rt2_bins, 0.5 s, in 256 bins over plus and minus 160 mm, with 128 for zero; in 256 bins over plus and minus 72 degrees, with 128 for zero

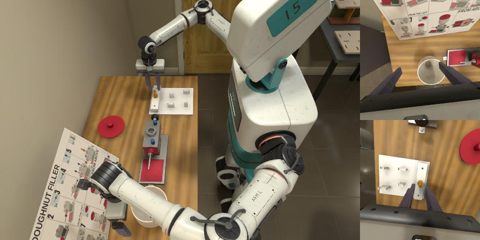R 461 -354 928, 0 0 -100, 100 -8 0, 34. L 510 299 1037, 0 0 -100, 0 -100 0, 128. Base. Camera 318 564 1864, 2 -60 -80, -100 3 -4

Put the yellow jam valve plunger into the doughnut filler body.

0 129 128 106 127 127 128 255 128 128 128 128 128 128 0 128 128 128
